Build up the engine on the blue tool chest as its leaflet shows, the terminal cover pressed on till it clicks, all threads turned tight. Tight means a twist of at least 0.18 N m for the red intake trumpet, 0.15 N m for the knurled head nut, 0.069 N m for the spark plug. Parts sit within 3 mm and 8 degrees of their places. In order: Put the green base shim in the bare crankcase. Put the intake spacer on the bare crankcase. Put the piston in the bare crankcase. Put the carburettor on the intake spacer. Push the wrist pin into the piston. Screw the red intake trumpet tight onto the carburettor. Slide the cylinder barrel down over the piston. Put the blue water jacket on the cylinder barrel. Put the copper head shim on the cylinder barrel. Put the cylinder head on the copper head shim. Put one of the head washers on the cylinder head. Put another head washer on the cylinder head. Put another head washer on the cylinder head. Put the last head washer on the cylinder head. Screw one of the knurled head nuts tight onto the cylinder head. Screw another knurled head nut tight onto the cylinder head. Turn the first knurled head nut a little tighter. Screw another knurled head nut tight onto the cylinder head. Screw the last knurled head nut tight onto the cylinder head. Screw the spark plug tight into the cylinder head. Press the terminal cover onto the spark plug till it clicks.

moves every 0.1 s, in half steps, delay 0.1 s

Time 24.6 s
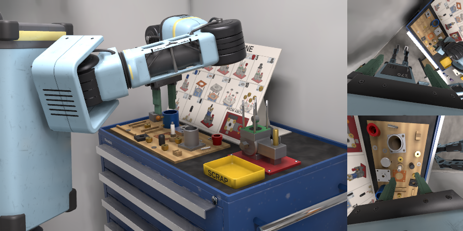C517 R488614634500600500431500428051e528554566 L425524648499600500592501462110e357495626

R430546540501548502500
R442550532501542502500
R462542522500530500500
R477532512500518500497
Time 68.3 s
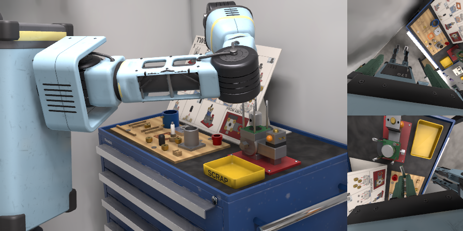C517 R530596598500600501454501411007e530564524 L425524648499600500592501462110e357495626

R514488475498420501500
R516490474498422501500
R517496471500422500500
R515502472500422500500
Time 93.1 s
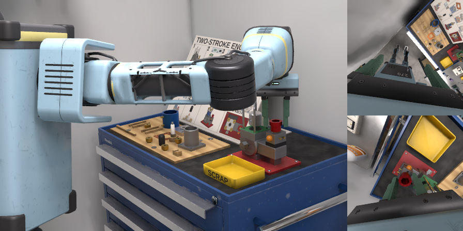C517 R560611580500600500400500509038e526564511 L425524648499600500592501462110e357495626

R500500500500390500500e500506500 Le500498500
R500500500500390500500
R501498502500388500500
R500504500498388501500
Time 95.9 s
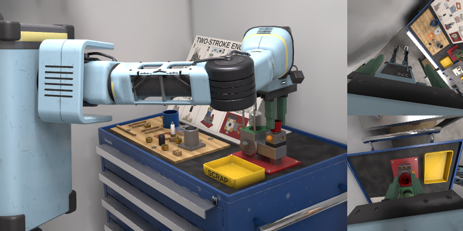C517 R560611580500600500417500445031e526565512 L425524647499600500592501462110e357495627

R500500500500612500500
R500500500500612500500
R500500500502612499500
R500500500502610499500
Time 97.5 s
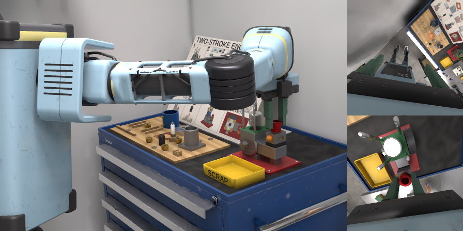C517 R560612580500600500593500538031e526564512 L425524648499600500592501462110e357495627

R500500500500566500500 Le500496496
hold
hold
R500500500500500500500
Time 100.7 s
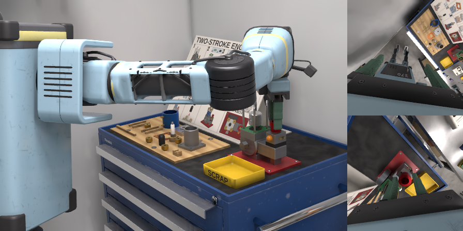C517 R560611580500600500511500401038e526565512 L425524648499600500592501462110e357495626

R500500500500396500500
R500500500500436500500
hold
hold
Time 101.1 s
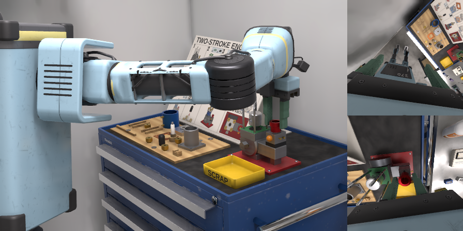C517 R560611580500600500565500424038e526564512 L425524648499600500592501462110e357495626

R500500500500500500500
R500500500500500500481
hold
hold
hold
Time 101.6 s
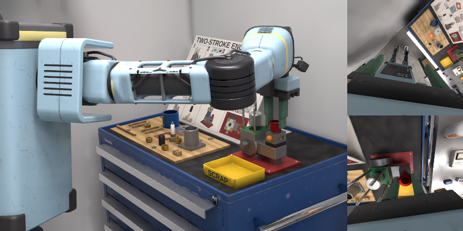C517 R560611580500600500565500424031e526564512 L425524648499600500592501462110e357495626

R500500500500524500500
R500500500500570500500e501506497
R500500500500600500500
R500500500500608500500
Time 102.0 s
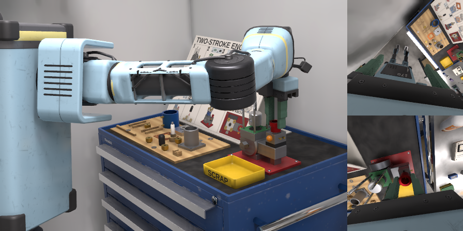C517 R560611580500600500545501411031e526565512 L425524648499600500592501462110e357495626

R500500500500610500500
R500500500500612500500
R500500500500610500500
R500500500500612500500
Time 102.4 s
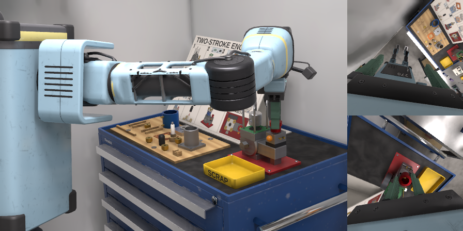C517 R560612580500600501465501406031e526565511 L425524647499600500592501462110e357495626

R500500500500612500500
R500500500500610500500
R500500500500610500500
R500500500500612500500e500506500 Le500498500
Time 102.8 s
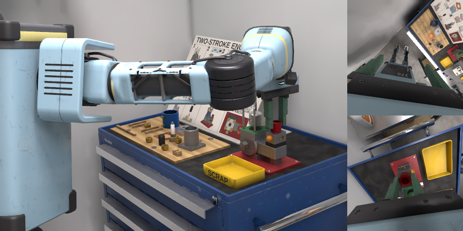C517 R560612580500600500407501463031e525564511 L425524648499600500592501462110e357495627

R500500500501612502500
R500500500501610502500
R500500500500610500500
R500500500500612500500
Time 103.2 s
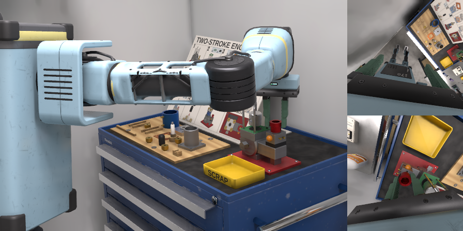C517 R560612580500600501410500544030e526565511 L425524647499600500592501462110e357495626

R500500500500612500500
R500500500500610500500
R500500500500610500500
R500500500500610500500
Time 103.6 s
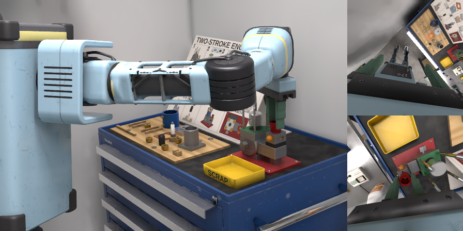C517 R560612580500600501473500596030e525565511 L425524648499600500592501462110e357495627

R500500500501612502500
R500500500501610502500
R500500500500610500500
R500500500500612500500e502506499
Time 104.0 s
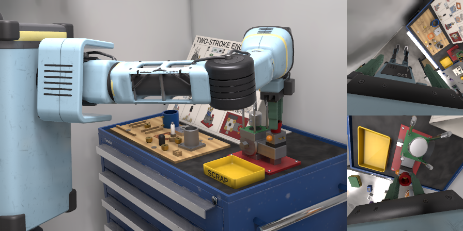C517 R560612580500600500553500585030e525564511 L425524648499600500592501462110e357495626

R500500500500612500500
R500500500500610500500
R500500500500586500500
R500500500500542500500
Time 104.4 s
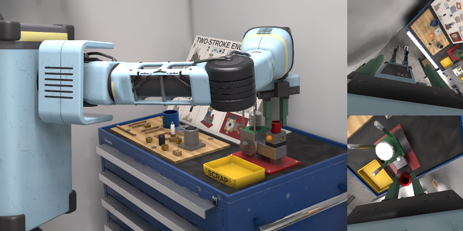C517 R560612580500600500598500518030e526565512 L426524648499600500592501462110e357495627

hold
hold
R500500500500500500510
R500500500500500500508
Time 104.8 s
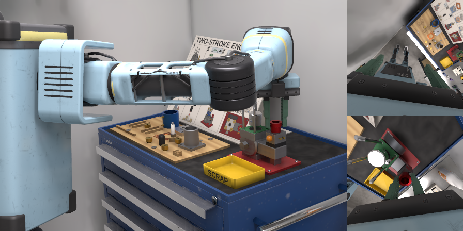C517 R560612580500600500600500499030e526565512 L425524648499600500592501462110e357495627

hold
hold
R500500500500492500500
R500500500500456500500
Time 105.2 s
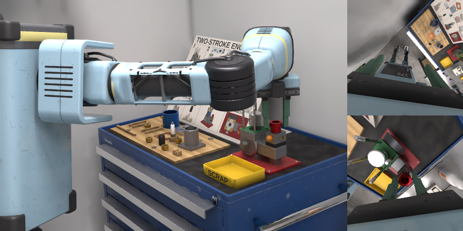C517 R560612580500600500600500499038e526565512 L425524648499600500592501462110e357495627

R500500500500420500500
R500500500500402500500
R500500500500398500500
R500500500500396500500
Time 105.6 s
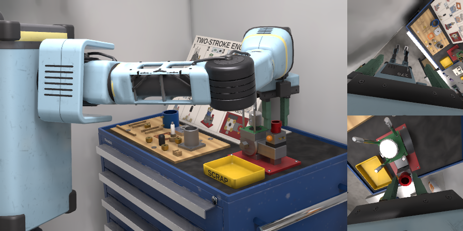C517 R560612580500600500588500547038e526565512 L425524648499600500592501462110e357495627

R500500500500398500500
R500500500500398500500
R500500500500398500500
R502500499500398500500e500506500 Le500498500
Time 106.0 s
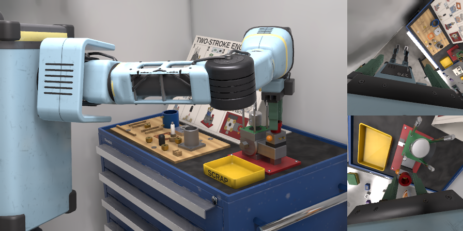C517 R560612580500600500530500596038e526564512 L425524648499600500592501462110e357495627

R502500499500398500500
R501498502502398499500
R497502499499396498500
R498500501499396498500
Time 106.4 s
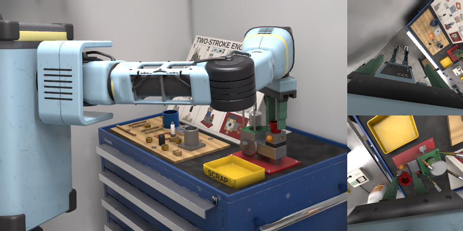C517 R561612580500600501455499589038e526565512 L425524647499600500592501462110e357495627

R500500500500398500500
R502500499500398500500
R500500500500398500500
R500500500500398500500
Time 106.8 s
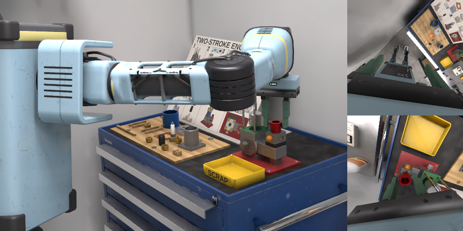C517 R560612580500600500405500532038e526565511 L425524648499600500592501462110e357495627

R500500500500398500500
R500500500500398500500
R500500500500404500500
R500500500500440500500
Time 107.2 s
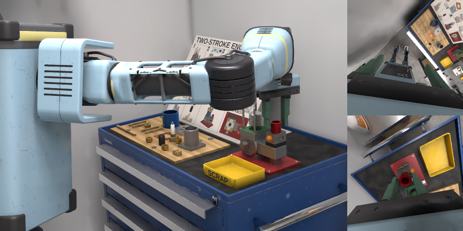C517 R560612580500600500410500457038e525564511 L425524648499600500592501462110e357495627

R500500500500480500500
hold
R500500500500500500500
R500500500500500500481
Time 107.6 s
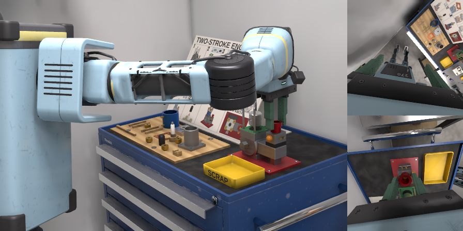C517 R560612580500600500424501435038e525564511 L425524648499600500592501462110e357495627

hold
hold
hold
R500500500500506500500
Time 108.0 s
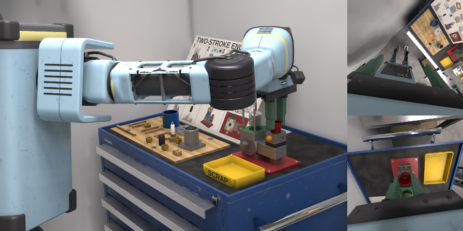C517 R560612580500600500424500435030e525564511 L425524648499600500592501462110e357495627

R500500500500540500500e502506499
R500500500500576500500 Le501498497
R500500500500594500500
R500500500500596500500
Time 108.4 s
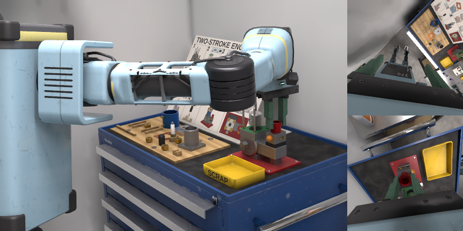C517 R560612580500600500409500459030e526565511 L425524648499600500592501462110e357495627

R500500500500596500500
R500500500500596500500
R500500500500596500500
R500500500500596500500
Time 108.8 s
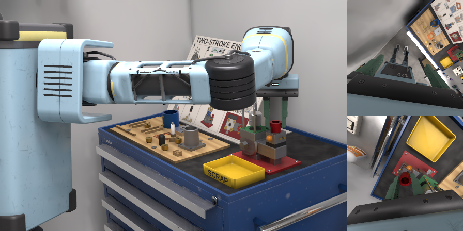C517 R560612580500600500405500530029e525564511 L425524648499600500592501462110e357495626

R500500500500596500500e502506499
R500500500500592500500
R500500500500570500500
R500500500500548500500
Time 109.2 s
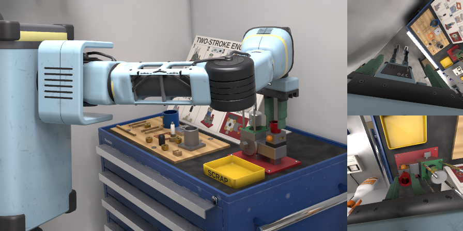C517 R560612580500600500447500585029e526565512 L426524648499600500592501462110e357496627

R500500500500538500500
R500500500500538500500
R500500500502536499500
R500500500502536499500
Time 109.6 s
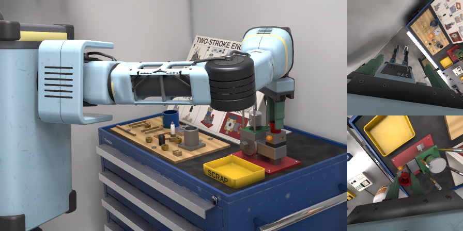C517 R560612580500600500478500598029e526565512 L425524648499600500592501462110e357495627

R500500500500536500500
R500500500501534502500
R500500500501520502500
R500500500500506500500
